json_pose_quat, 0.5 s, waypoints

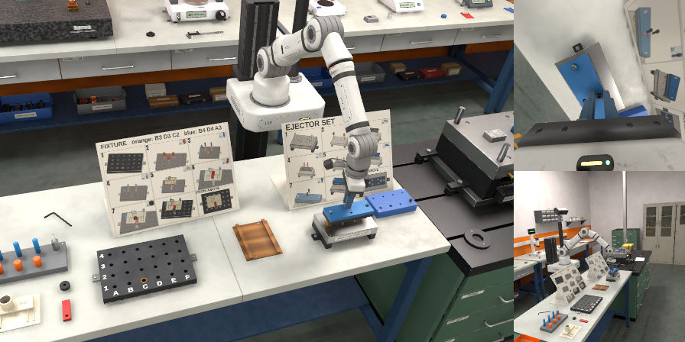R 675 48 119, 0 0 -100, -95 31 0, 15. Base. Camera 1645 -670 1150, -72 29 -63, 32 95 8
{"arm": {"position": [0.675, 0.048, 0.119], "rotation": [0.001, -0.588, 0.809, -0.001], "gripper": 0.015}, "base": [0.000, 0.000, 0.000]}

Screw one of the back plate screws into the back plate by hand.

{"arm": {"rotation": [0.000, -0.910, 0.414, 0.000]}, "base": [0.000, 0.000, 0.001]}
